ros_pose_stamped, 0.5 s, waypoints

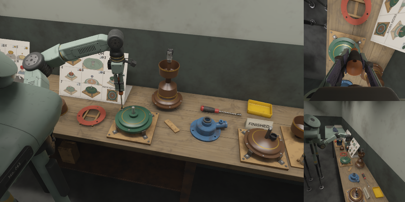R 664 -172 230, 0 0 -100, 98 22 0, 31. Base. Camera -224 -529 934, 74 16 -65, 22 -98 1
pose: {position: {x: 0.6640, y: -0.1719, z: 0.2304}, orientation: {x: 0.625, y: 0.781, z: 0.002, w: 0.001}}
gripper: {position: 0.0306}
base: {forward: 0.0000, left: 0.0000, turn_left: 0.000}

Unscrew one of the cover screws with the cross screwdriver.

pose: {position: {x: 0.6620, y: -0.1723, z: 0.2304}, orientation: {x: 0.960, y: 0.279, z: -0.001, w: -0.001}}
gripper: {position: 0.0213}
base: {forward: 0.0001, left: 0.0002, turn_left: 0.000}
